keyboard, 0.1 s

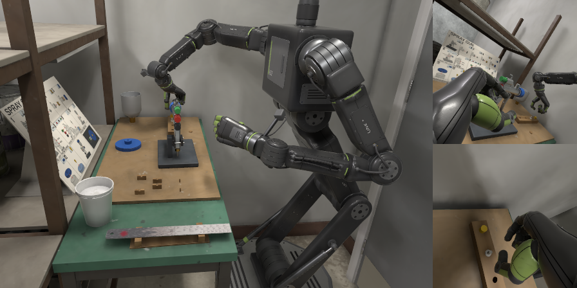R -177 445 1395, 1 100 -1, 58 0 81, 9, tips 17 30 106, 18 64 107, 7 44 74, -10 40 66, -21 39 59. L 40 336 957, -23 16 96, 91 39 15, 14, tips 16 -26 124, 15 -67 125, 7 -44 73, -10 -40 66, -22 -39 60. Base. Camera 534, 2 40 92, 100 -4 0

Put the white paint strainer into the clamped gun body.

R> a1 f6 q1 j1 x1 L> x1
